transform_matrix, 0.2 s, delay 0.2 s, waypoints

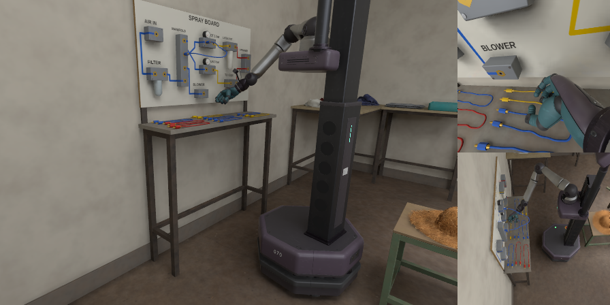R 580 140 866, -4 71 -70, 100 -1 -6, 10, tips 18 29 107, 18 65 107, 6 44 74, -10 40 66, -22 39 60. Base. Camera -670 1207 996, 71 -66 -25, -67 -74 2
matrix: 0.050 0.998 -0.038 0.580 0.703 -0.008 0.711 0.140 0.709 -0.062 -0.702 0.866; gripper: 0.010; thumb: 0.018 0.029 0.107; index: 0.018 0.065 0.107; middle: 0.006 0.044 0.074; ring: -0.010 0.040 0.066; little: -0.022 0.039 0.060
base: 0.000 0.000 0.000

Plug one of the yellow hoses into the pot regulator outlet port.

matrix: -0.058 0.997 -0.047 0.570 0.784 0.075 0.616 0.194 0.617 -0.001 -0.787 0.818; gripper: 0.011; thumb: 0.017 0.029 0.106; index: 0.017 0.064 0.107; middle: 0.006 0.044 0.073; little: -0.021 0.039 0.059
base: 0.001 0.000 -0.001
